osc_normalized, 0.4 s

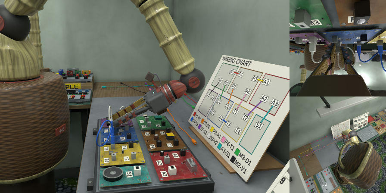R 430 -4 875, -84 -23 -50, 29 -96 -6, 13. Base. Camera 711 -701 1160, -25 93 -26, 96 26 1

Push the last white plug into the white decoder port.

[0.010, 0.000, 0.027, -0.006, -0.001, 0.000, 0.64, 0.000, 0.000, 0.000]
